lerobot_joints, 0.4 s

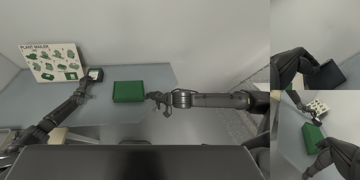R joints 75 62 -107 139 30 -45 51, 366 -107 134, 5 5 -100, 68 73 7, 81, tips 13 -11 103, 18 89 104, 3 90 105, -11 90 102, -23 85 87. L joints 15 46 -38 70 54 31 6, 604 352 81, 83 -21 -51, -53 -3 -85, 0, tips 12 -32 104, 17 -42 105, 3 -46 105, -11 -45 102, -23 -41 92. Torso joints 780. Base. Head 0 56. Camera 124 0 638, 56 0 -83, 0 -100 0
{"right_j1.pos": 75.1, "right_j2.pos": 61.8, "right_j3.pos": -107.2, "right_j4.pos": 138.6, "right_j5.pos": 29.9, "right_j6.pos": -45.0, "right_j7.pos": 51.4, "right_grip.pos": 100, "right_thumb_x.pos": 13.1, "right_thumb_y.pos": -10.5, "right_thumb_z.pos": 103.3, "right_index_x.pos": 17.7, "right_index_y.pos": 89.3, "right_index_z.pos": 104.1, "right_middle_x.pos": 3.4, "right_middle_y.pos": 89.5, "right_middle_z.pos": 105.0, "right_ring_x.pos": -10.9, "right_ring_y.pos": 89.5, "right_ring_z.pos": 102.1, "right_little_x.pos": -23.1, "right_little_y.pos": 85.4, "right_little_z.pos": 87.1, "left_j1.pos": 15.4, "left_j2.pos": 46.4, "left_j3.pos": -37.6, "left_j4.pos": 70.4, "left_j5.pos": 54.0, "left_j6.pos": 31.2, "left_j7.pos": 6.3, "left_grip.pos": 0, "left_thumb_x.pos": 12.5, "left_thumb_y.pos": -31.9, "left_thumb_z.pos": 104.0, "left_index_x.pos": 17.2, "left_index_y.pos": -42.0, "left_index_z.pos": 105.4, "left_middle_x.pos": 3.3, "left_middle_y.pos": -45.8, "left_middle_z.pos": 105.2, "left_ring_x.pos": -10.6, "left_ring_y.pos": -45.4, "left_ring_z.pos": 102.0, "left_little_x.pos": -23.5, "left_little_y.pos": -40.8, "left_little_z.pos": 92.1, "t1.pos": 779.5, "forward.pos": 0.0, "left.pos": 0.0, "turn_left.pos": 0.0, "pan.pos": 0.1, "tilt.pos": 56.0}

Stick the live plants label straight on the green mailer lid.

{"right_j1.pos": 75.0, "right_j2.pos": 61.9, "right_j3.pos": -107.2, "right_j4.pos": 138.7, "right_j5.pos": 29.8, "right_j6.pos": -45.1, "right_j7.pos": 51.4, "right_grip.pos": 100, "right_thumb_x.pos": 12.8, "right_thumb_y.pos": -10.0, "right_thumb_z.pos": 103.4, "right_index_x.pos": 17.6, "right_index_y.pos": 89.4, "right_index_z.pos": 104.4, "right_middle_x.pos": 3.5, "right_middle_y.pos": 89.7, "right_middle_z.pos": 105.0, "right_ring_x.pos": -10.9, "right_ring_y.pos": 89.7, "right_ring_z.pos": 102.1, "right_little_x.pos": -23.8, "right_little_y.pos": 88.1, "right_little_z.pos": 85.2, "left_j1.pos": 8.2, "left_j2.pos": 51.5, "left_j3.pos": -31.6, "left_j4.pos": 82.9, "left_j5.pos": 63.2, "left_j6.pos": 27.2, "left_j7.pos": -2.7, "left_grip.pos": 1, "left_thumb_x.pos": 14.5, "left_thumb_y.pos": -44.9, "left_thumb_z.pos": 99.4, "left_index_x.pos": 16.9, "left_index_y.pos": -30.2, "left_index_z.pos": 100.5, "left_middle_x.pos": 3.4, "left_middle_y.pos": -41.8, "left_middle_z.pos": 103.4, "left_ring_x.pos": -10.5, "left_ring_y.pos": -43.5, "left_ring_z.pos": 101.3, "left_little_x.pos": -22.4, "left_little_y.pos": -38.8, "left_little_z.pos": 91.1, "t1.pos": 779.5, "forward.pos": 0.0, "left.pos": 0.0, "turn_left.pos": 0.0, "pan.pos": 0.1, "tilt.pos": 56.0}
